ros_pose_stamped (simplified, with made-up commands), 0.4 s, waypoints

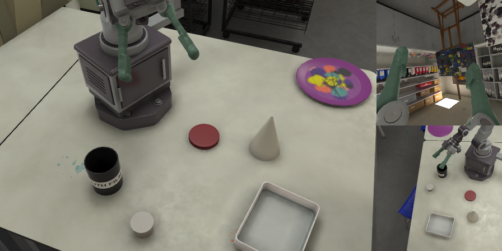R 326 -156 416, 74 -34 -59, 59 75 31, 100. Camera 691 -449 782, -48 47 -74, 70 71 0
pose: {position: {x: 0.3257, y: -0.1559, z: 0.4164}, orientation: {x: 0.354, y: 0.818, z: -0.009, w: 0.454}}
gripper: {position: 0.1000}

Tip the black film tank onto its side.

pose: {position: {x: 0.3314, y: -0.1574, z: 0.4075}, orientation: {x: 0.373, y: 0.813, z: 0.000, w: 0.447}}
